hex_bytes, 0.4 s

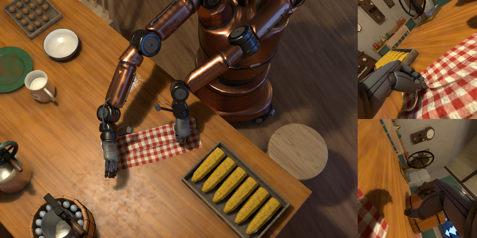R -278 1543 439, -19 77 -61, 28 -55 -79, 44, tips 12 11 104, 17 68 105, 3 68 105, -10 68 102. L -26 1584 580, -17 98 -14, -35 7 93, 1, tips 13 -31 105, 17 -45 106, 3 -44 106, -11 -45 103. Camera 2418, -1 92 39, 100 1 0

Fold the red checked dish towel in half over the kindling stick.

800800800800800800735800800800800800800800800800800800800800800800800800800FED7FF7B97F880182B7F080082C7FD7FF839802
